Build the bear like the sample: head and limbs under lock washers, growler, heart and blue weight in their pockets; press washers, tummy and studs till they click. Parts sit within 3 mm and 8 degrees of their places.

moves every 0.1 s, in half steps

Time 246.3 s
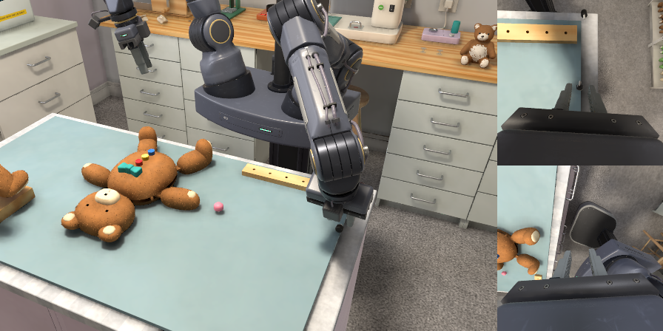C534 R427613536526597500502499600033e446521597 L544644416520590540589501454030e520559463

L501498502
hold
hold
L499498503
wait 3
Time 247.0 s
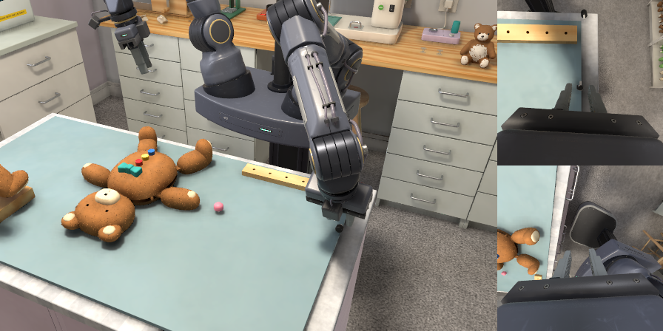C534 R427613536526597500502499600033e446521597 L544644416520590539588500453030e520559464

L500516500497500499500
L499534498497498499500
L499536498
L502528499
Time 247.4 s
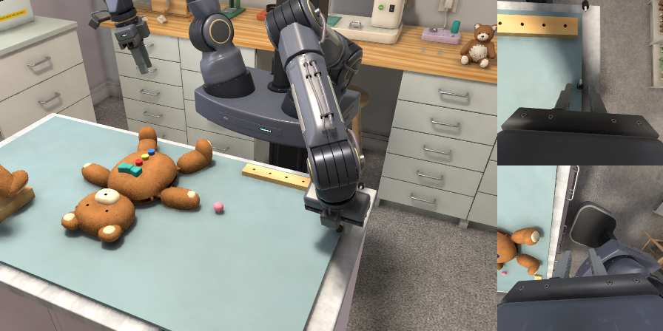C534 R427613536526597500502499600033e446521597 L543650416521590539589500454030e519562462

L501516502
hold
hold
hold
L503498501500500500470
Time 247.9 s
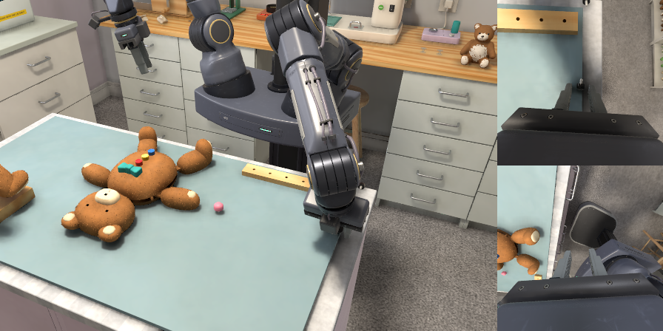C534 R427613536526597500502499600033e446521597 L543652416521590539589500454030e519563462

hold
L501498502
hold
hold
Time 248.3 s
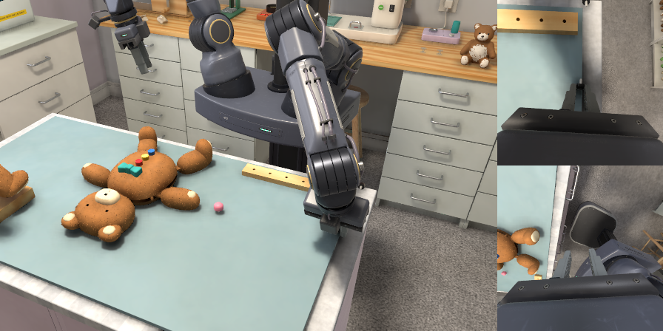C534 R427613536526597500502499600033e446521597 L543652416521590539589500454014e519563462

hold
L496486500496502502500
L485466500493506505500
L456454499485518511500
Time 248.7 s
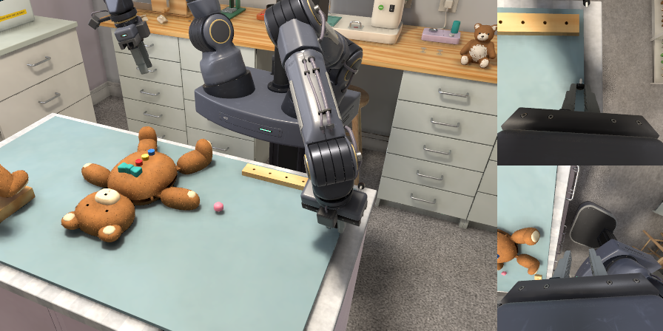C534 R427613536526597500502499600033e446521597 L541647415520592535587500451014e519560464

L420460497473532518500
L391470494465540526500
L378480493465544530500
L371484494465546536500
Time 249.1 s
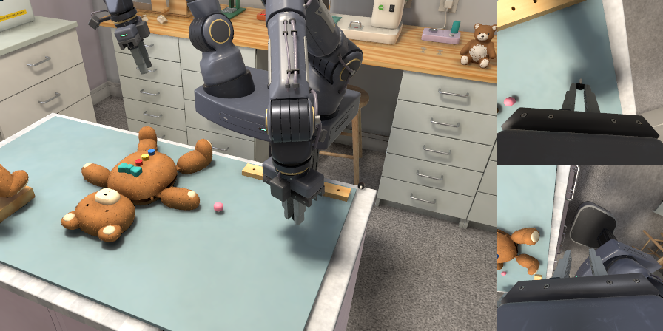C534 R427613536526597500502499600033e446521597 L517642414507600506568500427014e516546477

L375484496469546539500
L373482497472546542500
L372482500476546545500
L366480502479546548500
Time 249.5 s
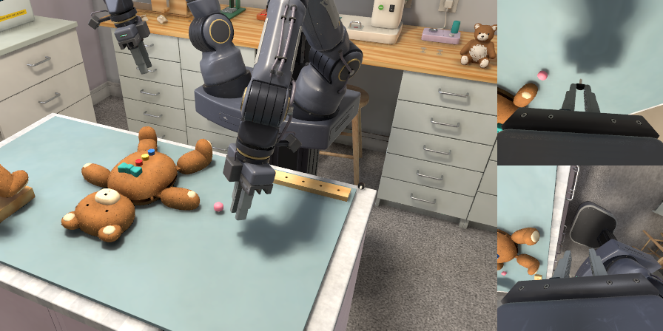C534 R427613536526597500502499600033e446521597 L488638413474596489538500408014e521538482

L371478502485546547500
L372478504488546549500
L372476506493546551500
L374476510498546551500
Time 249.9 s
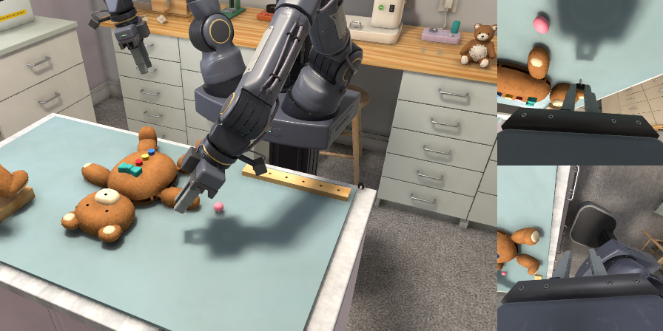C534 R427613536526597500502499600033e446521597 L460634414440580497504500400014e528542473

L375474512502546551500
L377476513507544552500
L379480512510544550500
L404492510511538541500
